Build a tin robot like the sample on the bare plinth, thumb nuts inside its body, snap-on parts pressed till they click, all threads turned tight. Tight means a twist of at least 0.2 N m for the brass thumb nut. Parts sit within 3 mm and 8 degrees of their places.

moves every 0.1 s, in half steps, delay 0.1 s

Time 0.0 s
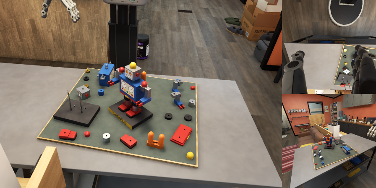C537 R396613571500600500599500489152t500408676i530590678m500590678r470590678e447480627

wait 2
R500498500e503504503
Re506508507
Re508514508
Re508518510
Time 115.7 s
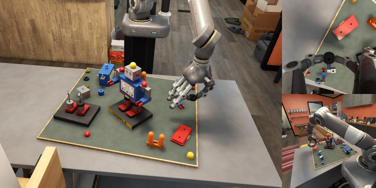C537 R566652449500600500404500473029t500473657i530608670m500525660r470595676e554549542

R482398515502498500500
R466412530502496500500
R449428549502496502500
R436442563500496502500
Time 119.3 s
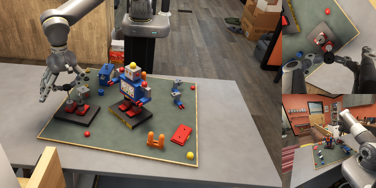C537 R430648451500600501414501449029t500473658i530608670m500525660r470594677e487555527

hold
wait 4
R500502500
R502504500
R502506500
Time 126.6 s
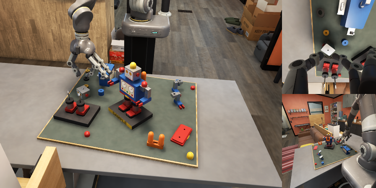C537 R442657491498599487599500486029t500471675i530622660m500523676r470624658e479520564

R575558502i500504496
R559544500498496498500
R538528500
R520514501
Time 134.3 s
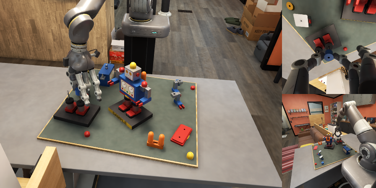C537 R443646447491599490572500431023t500475675i530595676m500521677r470602674e487539537

hold
hold
R500500500
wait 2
R500502500
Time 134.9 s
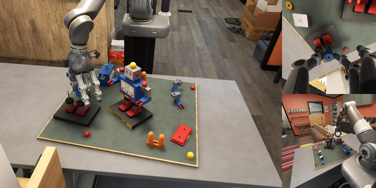C537 R443647447491599490572500431023t500475675i530595676m500521677r470602674e487540537

R500506500
R500510500
R500512500
R500510500
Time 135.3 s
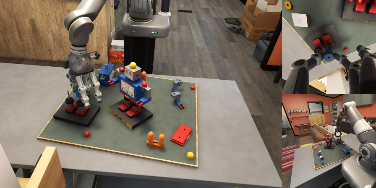C537 R443649447491599490572500431023t500475675i530595676m500521677r470602674e486540537

R500506500
R500502500
hold
hold
R500506500
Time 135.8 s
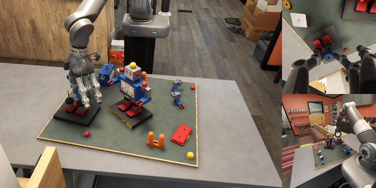C537 R443650447491599490572500431023t500475675i530595676m500521677r470602674e486541536

R500514500
R500524500
R500528500e502512489
R500528500e502512489
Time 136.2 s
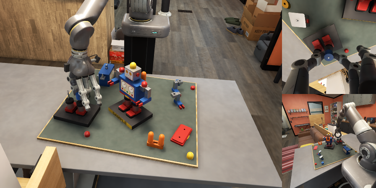C537 R443653447491599490572500431023t500475675i530595676m500521677r470602674e486542536

R500524500e501510494
R500516502
hold
R500502500
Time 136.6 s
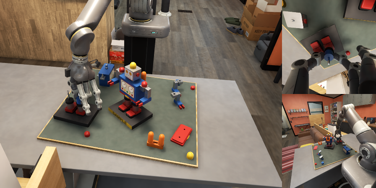C537 R443658447491599490572500431023t500475675i530595676m500521677r470602674e486544534

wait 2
Rt500509497m500487495r500505497
Rt500503499m500495499r500502499
Rt500499500m500501500r500501500
Rt500498500m500502500r500499500
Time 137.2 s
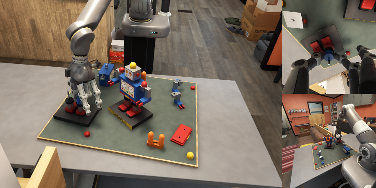C537 R443658447491599490572500431023t500475675i530595676m500522677r470603674e486544534

Rt500497500m500503500
Rt500496500m500504500
Rt500493500i500515492m500507500r500512493
Rt500495500i500519489r500516489
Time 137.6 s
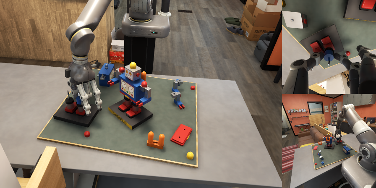C537 R443658447491599490572500431030t500472675i530595676m500525678r470601674e486544534

Ri500519489
Ri500516489r500506496
Ri500512491r500512490
hold
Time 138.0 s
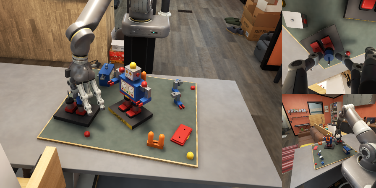C537 R443658447491599490572500431040t500467676i530617664m500531678r470613667e486544534

Ri500504496
Ri500503497
R500498500i500503497
R500486500i500505496r500501499
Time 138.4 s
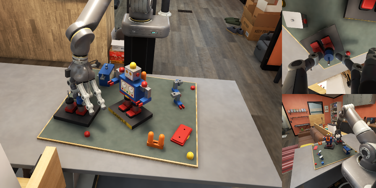C537 R443658447491599490572500431040t500467676i530621660m500531678r470624658e486544534

R500470500
R500446500i500503497
R500422500
R500402500
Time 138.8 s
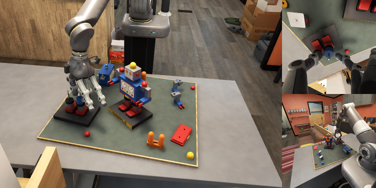C537 R443652447491599490572500431040t500467676i530625657m500531678r470625657e487541536

R502392502
R509394505
R520404509502498500500
R541426517
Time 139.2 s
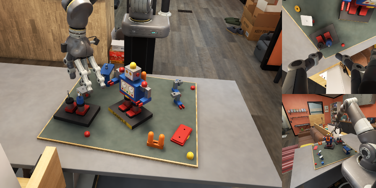C537 R444629448491599489572499431040t500467676i530625657m500531678r470625657e489534542

R564450530502498498500
R584470541504496497500
R597482547
R603490548504496499500
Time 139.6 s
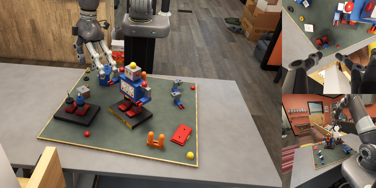C537 R457617454492599490574499433040t500467676i530625657m500531678r470625657e495524551

R604492550504496497500
R604492552504496497500
R602492552504496497500
R604492550504496497500
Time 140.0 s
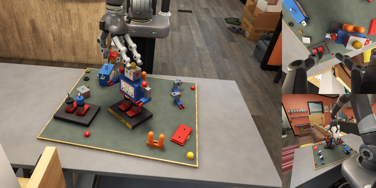C537 R480615465493599491576499435040t500467676i530625657m500531678r470625657e504515563

R604494550504496497500
R600500550504494499500
R596508551504494499500
R590524552504496497500
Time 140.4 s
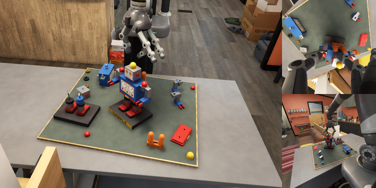C537 R502614476494600492578500437040t500467676i530625657m500531678r470625657e510510574

R584542551504494497500
R578556552504494497500
R572568553504494497500
R570572555504494497500
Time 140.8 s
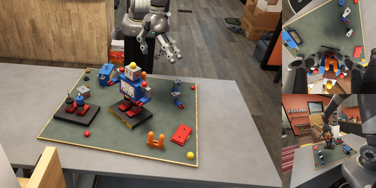C537 R521622488495600494580500441040t500467676i530625657m500531678r470625657e513508579

R570572555503492495500
R570572555503492495500
R570572555502494498500
R572570555502494498500e534510482
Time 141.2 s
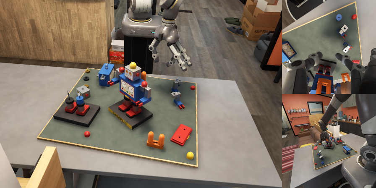C537 R537639500497600497583500445040t500467676i530625657m500531678r470625657e517509577

R572570555504494497500
R570572553504492497500
R565572552504492497500
R556566543
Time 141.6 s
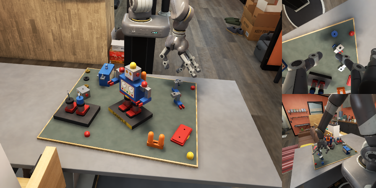C537 R553655512498600499586501449040t500467676i530625657m500531678r470625657e525512572

R544558535502496498500
R528544524
R514528512
R505512503
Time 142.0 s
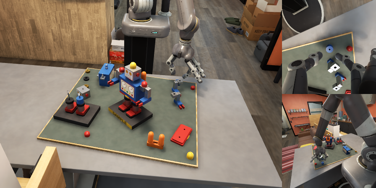C537 R563668520499600500588501452040t500467676i530625657m500531678r470625657e533517566

hold
hold
hold
hold
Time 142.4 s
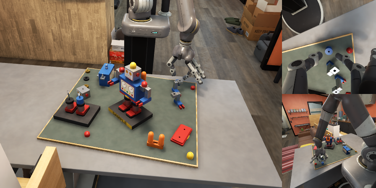C537 R563669520499600500588501452040t500467676i530625657m500531678r470625657e533518565

hold
R500506500
R500514500
R498524500
R498532500
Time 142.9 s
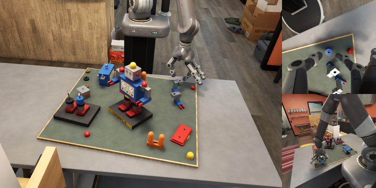C537 R563671520499600500588501452040t500467676i530625657m500531678r470625657e534518564

R500534500
R500528498498498498500
R500520500
R500510500
